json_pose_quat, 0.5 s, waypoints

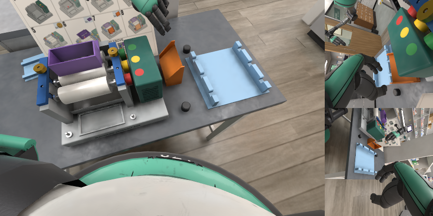R 332 -482 1123, 45 -4 -89, 16 99 3, 38, tips 15 21 124, 24 73 125, 6 73 125, -10 40 66, -21 39 60. L 524 90 995, 27 -40 -87, 72 68 -9, 38, tips 15 -22 124, 24 -75 125, 6 -75 125, -10 -40 65, -21 -39 59. Base. Head 9 60. Camera 106 10 1298, 41 8 -91, 15 -99 -2
{"right": {"position": [0.332, -0.482, 1.123], "rotation": [0.231, 0.083, 0.969, -0.002], "gripper": 0.038, "thumb": [0.015, 0.021, 0.124], "index": [0.024, 0.073, 0.125], "middle": [0.006, 0.073, 0.125], "ring": [-0.010, 0.040, 0.066], "little": [-0.021, 0.039, 0.060]}, "left": {"position": [0.524, 0.090, 0.995], "rotation": [0.210, 0.374, 0.893, -0.137], "gripper": 0.038, "thumb": [0.015, -0.022, 0.124], "index": [0.024, -0.075, 0.125], "middle": [0.006, -0.075, 0.125], "ring": [-0.010, -0.040, 0.065], "little": [-0.021, -0.039, 0.059]}, "base": [0.000, 0.000, 0.000], "head": [0.152, 1.047]}

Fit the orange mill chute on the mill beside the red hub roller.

{"right": {"thumb": [0.015, 0.020, 0.124], "index": [0.023, 0.074, 0.125]}, "left": {"position": [0.537, 0.086, 0.956], "rotation": [0.212, 0.541, 0.800, -0.152], "gripper": 0.031, "thumb": [0.015, -0.026, 0.124], "index": [0.024, -0.071, 0.125], "middle": [0.006, -0.071, 0.125], "ring": [-0.010, -0.040, 0.067], "little": [-0.021, -0.039, 0.060]}}
